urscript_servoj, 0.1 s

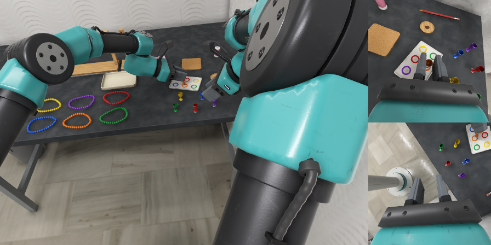R joints -11 44 81 25 54 84, 681 -65 977, -1 65 -76, 100 3 1, 30. L joints 1 65 54 53 39 81, 872 114 864, 50 -71 -49, -82 -57 -1, 17. Camera 168 -217 1431, 61 29 -74, 37 -93 -6
servoj([-0.1857, 0.7762, 1.4206, 0.4388, 0.9392, 1.4686]) # right
rq_move(174) # right
servoj([0.0150, 1.1417, 0.9361, 0.9296, 0.6869, 1.4165]) # left
rq_move(209) # left

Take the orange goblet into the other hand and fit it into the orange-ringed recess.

servoj([0.0154, 1.1453, 0.9337, 0.9301, 0.6877, 1.4148]) # left
rq_move(212) # left
